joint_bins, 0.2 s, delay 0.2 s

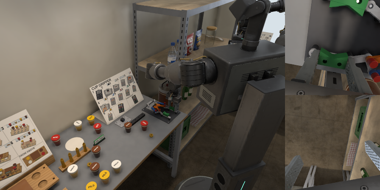R joints 141 44 -121 131 -72 31 -150, 399 -301 477, 0 0 -100, 63 78 0, 110. L joints 68 10 -106 75 -65 -16 95, 495 102 50, 0 0 -100, 86 52 0, 46. Torso joints 897. Base. Camera -588 713 983, 79 -27 -55, -33 -95 -1

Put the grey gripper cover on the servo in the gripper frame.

128 128 128 128 128 128 128 255 128 128 128 127 128 128 128 140 128 128 128 128
